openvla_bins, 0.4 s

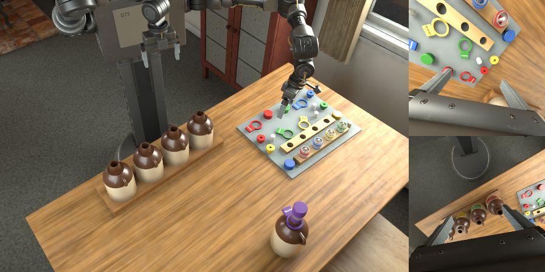R -159 -285 1324, 0 65 76, 92 -30 25, 110. L 336 -115 1471, -17 70 69, -52 54 -67, 110. Base. Camera 1234, 0 -65 -76

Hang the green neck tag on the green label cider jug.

128 128 128 128 128 128 255 152 118 126 137 162 131 255 128 128 128
